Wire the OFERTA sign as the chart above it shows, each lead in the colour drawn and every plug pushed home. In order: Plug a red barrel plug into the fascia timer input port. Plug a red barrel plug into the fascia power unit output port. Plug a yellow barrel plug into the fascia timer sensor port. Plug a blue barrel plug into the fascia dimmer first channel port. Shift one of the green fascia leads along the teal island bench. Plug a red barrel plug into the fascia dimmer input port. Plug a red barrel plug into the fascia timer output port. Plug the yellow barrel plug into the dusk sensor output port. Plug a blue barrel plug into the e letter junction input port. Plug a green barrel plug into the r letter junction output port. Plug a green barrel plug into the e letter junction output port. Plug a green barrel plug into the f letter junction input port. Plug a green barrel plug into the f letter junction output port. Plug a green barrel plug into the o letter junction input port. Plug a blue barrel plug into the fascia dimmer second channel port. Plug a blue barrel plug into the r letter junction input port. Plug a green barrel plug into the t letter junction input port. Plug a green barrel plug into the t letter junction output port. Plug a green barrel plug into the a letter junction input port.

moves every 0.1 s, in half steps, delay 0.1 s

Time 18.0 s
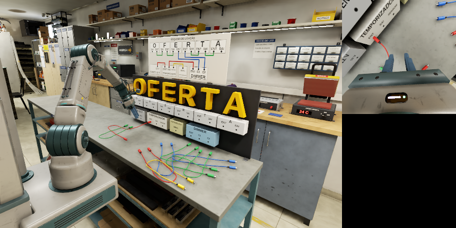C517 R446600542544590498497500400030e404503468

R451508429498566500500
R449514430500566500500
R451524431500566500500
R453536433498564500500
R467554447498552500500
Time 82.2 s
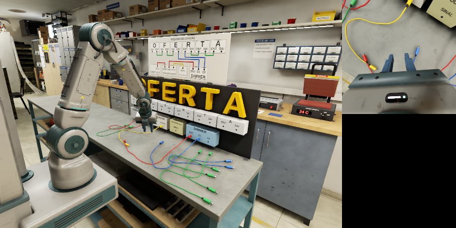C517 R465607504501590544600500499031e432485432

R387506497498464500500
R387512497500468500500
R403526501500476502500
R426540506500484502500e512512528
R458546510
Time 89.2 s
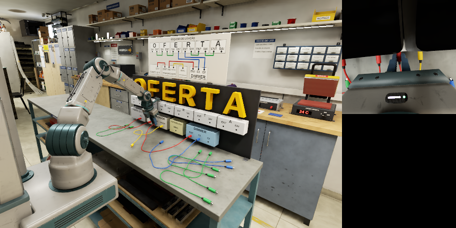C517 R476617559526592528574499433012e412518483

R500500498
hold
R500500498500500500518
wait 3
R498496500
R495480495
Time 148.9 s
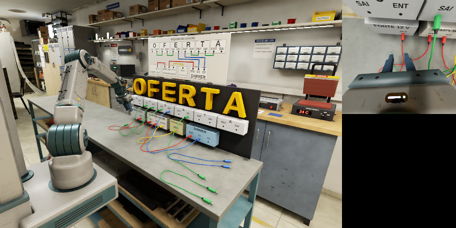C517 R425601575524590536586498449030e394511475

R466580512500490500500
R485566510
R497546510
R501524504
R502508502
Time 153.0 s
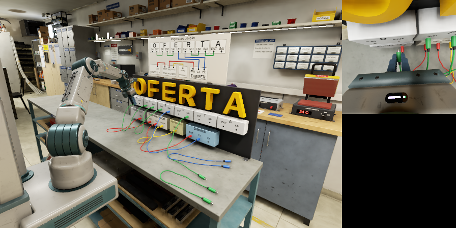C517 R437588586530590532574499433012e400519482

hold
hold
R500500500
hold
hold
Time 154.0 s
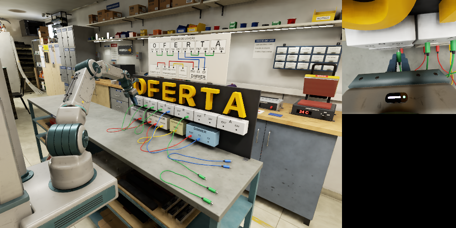C517 R440588587529591531575499433012e402521484

R511498512
R512500516
R516500516
R518500519
R516502518502500500500
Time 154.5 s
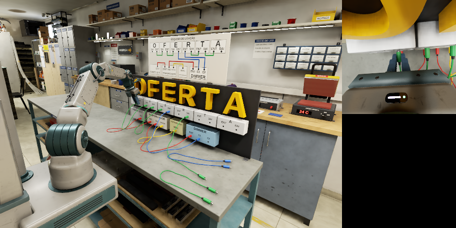C517 R442588589528591529574498433012e405525487

R512502516
R501500504
R494500497
R495500495
hold
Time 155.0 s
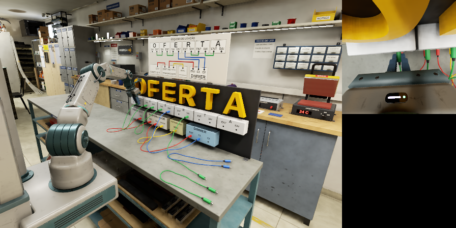C517 R443589590528591531574499433012e405524487

hold
R499500496498500500519
R497500495
R496498497
hold
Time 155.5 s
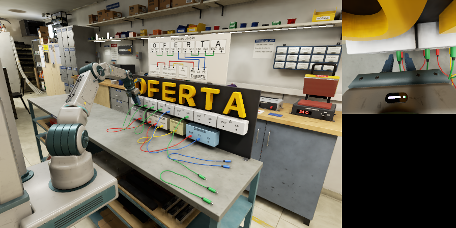C517 R442589589529591530574499433031e405524486

R500496498
R497480492
R499464480
R514454457e489450464
R539460435
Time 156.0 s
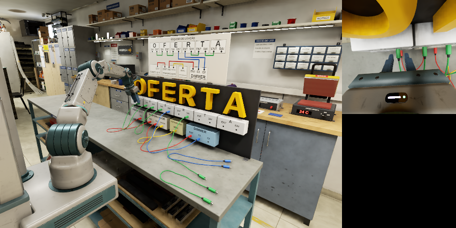C517 R442583585529591530575499433031e403519483

R561476422
R576492417
R582500416
R582502418
R582502418
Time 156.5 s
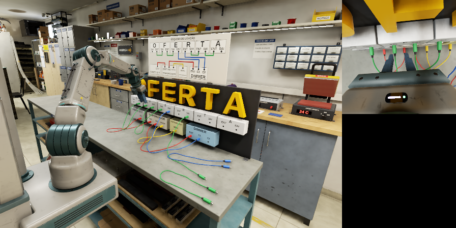C517 R460580565528591530575499433031e408503469

R582502418
R584502419
R584500419
R583500421
R582500420500502500500
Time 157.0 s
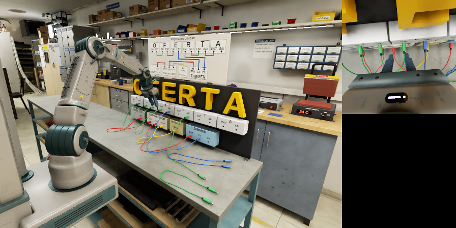C517 R481580545528591530575499433031e418495458

R582502418500504500500
R584502417500508500500
R584502417500514500500e523492477
R584502419500520500500
R584504419500524500500
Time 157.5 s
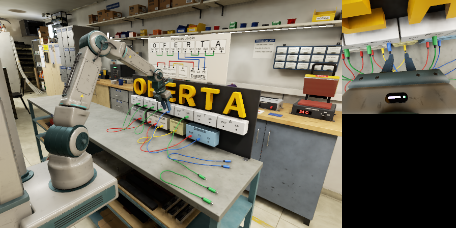C517 R502581524531591528568499427031e425492451

R586504417500526500500
R586506417500528500500
R584506417500528498500
R584508417500528498500
R584510417500528498500
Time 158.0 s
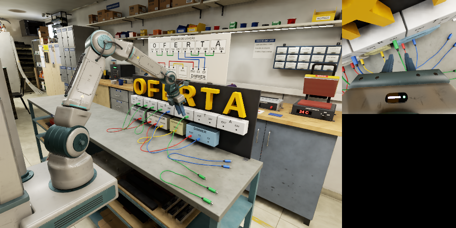C517 R523582503537591520549499413031e432493449

R584512417500528500500
R584514419500528500500
R584514419500528500500
R582520418498528498500
R580524418498528498500
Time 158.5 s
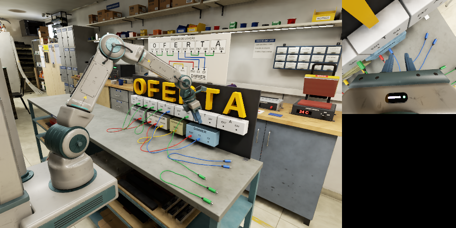C517 R544586482541591511527499404031e443497449

R580532420500528498500
R579540422500528498500
R575552425500528498500e558546516
R565566434500524500500e560550516
R558578445500520500500
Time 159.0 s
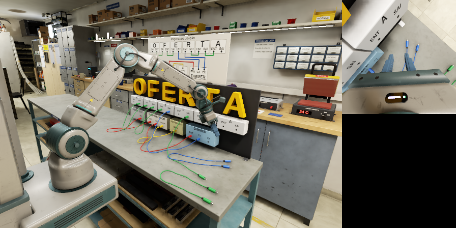C517 R562597463543590500503499400031e458507452

R546584460500512498500
R532586476500508498500
R520570489
R513552496
R506526499
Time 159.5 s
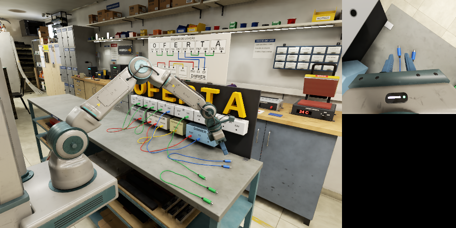C517 R570616457543590498496499400031e469518454

hold
R500500500
hold
hold
R506514501
R510528499
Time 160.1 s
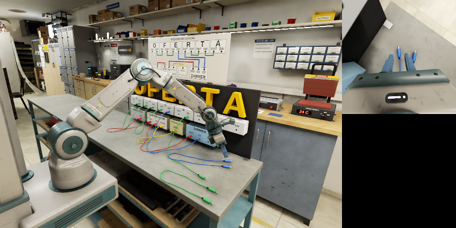C517 R571618457543590498497499400031e470519454

R514538498
R514534500
R510526499
R506520501
R504510501
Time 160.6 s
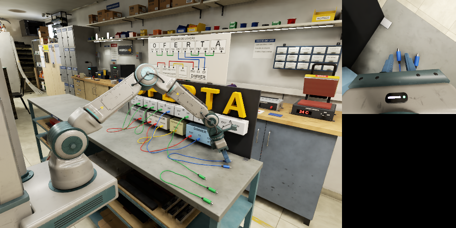C517 R574626457543590498496499400031e474524454

hold
hold
R500498500500500500491
hold
hold
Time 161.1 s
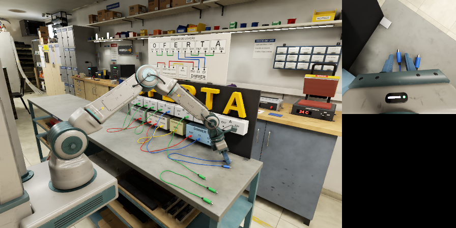C517 R574626457543590498497499400021e475525454

hold
R498500500500500500479
hold
hold
hold
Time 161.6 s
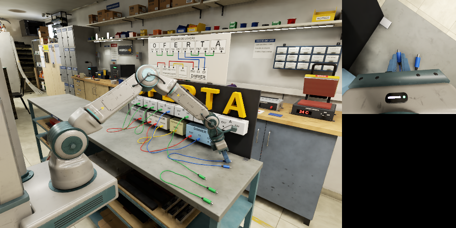C517 R574626457543590498497499400012e475524454

R500498500
R494482499
R484462500
R459442503
R434434507
R415434515
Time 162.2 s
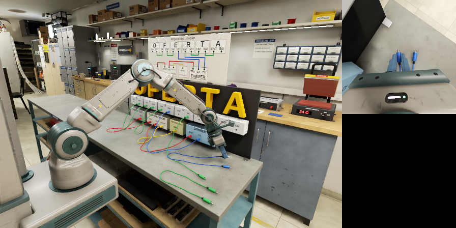C517 R567616457544590498497499400012e467515454

R408436520498498500500
R416432527498492500500
R429426531500484502500
R450426527500474502500
R468436524500464502500
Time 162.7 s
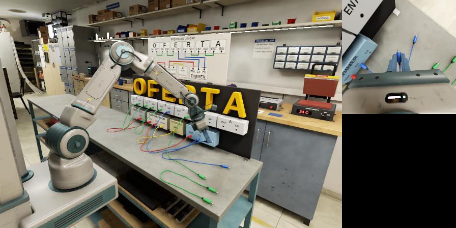C517 R549600463544590501504499400012e450502452

R478450529500460502500
R481468536500460500500
R483502536500460500500
R487538533500460500500
R493560525502460500500
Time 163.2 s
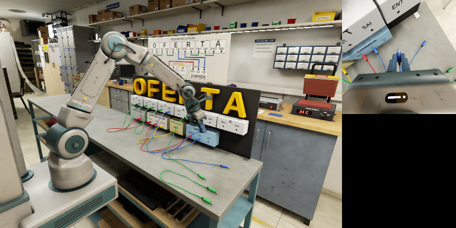C517 R543595472540590517541499409012e448495441

R495564524502460500500
R497560522500460500500
R503560525500460500500
R514560532500466500500e560538492
R521556537502472500500e558544504
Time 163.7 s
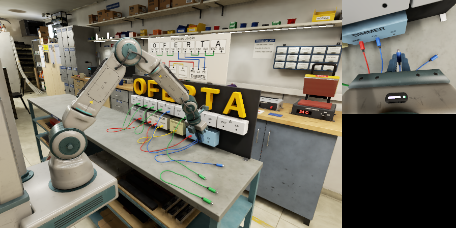C517 R544611478532590529569499427012e462501435

R525542540500482500500e544540516
R524524532500492500500
R516508518
R505502507
hold
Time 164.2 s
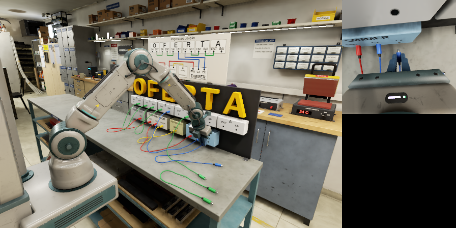C517 R548617485529590532575500433012e469507438

hold
R509498505
R519498511
R520498513
R515500512
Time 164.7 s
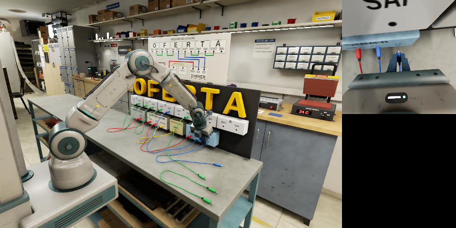C517 R551617486529590532575500433012e470509440

R513498512
R512500514
R516500518
R517500521
R518500519
